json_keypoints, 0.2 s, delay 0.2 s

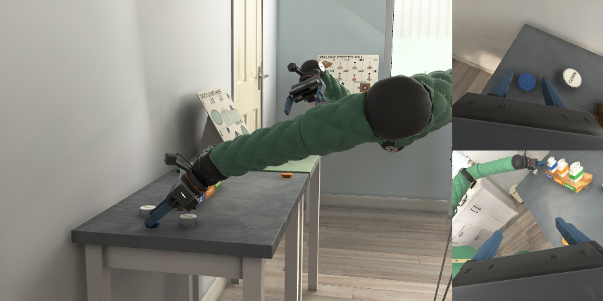R 650 -46 1006, -9 87 -49, 91 -13 -39, 110. L 828 632 785, 71 28 -65, 37 -93 -1, 58. Camera 112 1831 1188, 39 -90 -17, -92 -40 -1
{"right": {"points": [660.5, -149.9, 1064.6, 590.6, -37.5, 1031.5, 709.2, -53.9, 980.9]}, "left": {"points": [743.0, 598.2, 862.6, 842.1, 595.7, 784.5, 813.4, 668.6, 784.9]}}

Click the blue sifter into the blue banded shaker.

{"right": {"points": [660.3, -150.1, 1064.7, 590.5, -37.6, 1031.6, 709.2, -54.0, 981.1]}, "left": {"points": [744.0, 598.1, 862.2, 835.8, 614.0, 784.3, 821.8, 649.7, 784.5]}}
